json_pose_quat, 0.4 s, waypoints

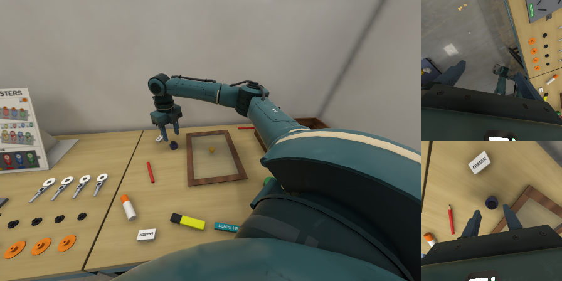R 548 -280 72, 0 1 -100, 11 -99 0, 49. L 425 445 287, 0 0 -100, 22 -98 0, 110. Base. Head -45 39. Camera 90 -60 436, 55 -55 -64, -71 -71 0
{"right": {"position": [0.548, -0.280, 0.072], "rotation": [0.002, -0.998, -0.055, 0.000], "gripper": 0.049}, "left": {"position": [0.425, 0.445, 0.287], "rotation": [0.001, -0.994, -0.109, 0.002], "gripper": 0.110}, "base": [0.000, 0.000, 0.000], "head": [-0.786, 0.689]}

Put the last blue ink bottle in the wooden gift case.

{"right": {"position": [0.546, -0.281, 0.023], "rotation": [0.003, -0.998, -0.055, -0.002]}, "left": {"position": [0.425, 0.445, 0.286], "rotation": [0.001, -0.994, -0.108, 0.002]}}
